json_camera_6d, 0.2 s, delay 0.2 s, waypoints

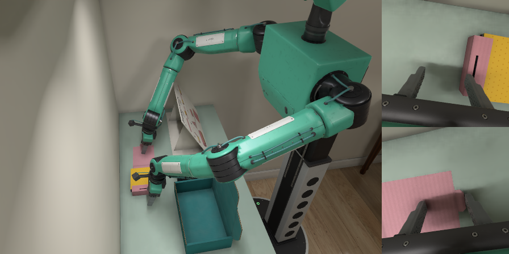R -252 103 1563, -31 71 64, -14 -70 71, 68. L -181 303 1295, -30 72 62, -12 -67 73, 70. Base. Camera 1114, 2 -76 -65
{"right": {"position": [-0.252, 0.103, 1.563], "rotation": [-0.942, -0.128, -0.310, -0.137, -0.695, 0.706], "gripper": 0.068}, "left": {"position": [-0.181, 0.303, 1.295], "rotation": [-0.944, -0.145, -0.295, -0.124, -0.674, 0.728], "gripper": 0.070}, "base": [0.000, 0.000, 0.000]}

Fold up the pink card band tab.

{"right": {"position": [-0.252, 0.106, 1.562], "rotation": [-0.942, -0.130, -0.311, -0.139, -0.691, 0.709], "gripper": 0.068}, "left": {"position": [-0.180, 0.309, 1.298], "rotation": [-0.946, -0.146, -0.289, -0.125, -0.659, 0.741], "gripper": 0.070}, "base": [0.000, 0.000, 0.000]}
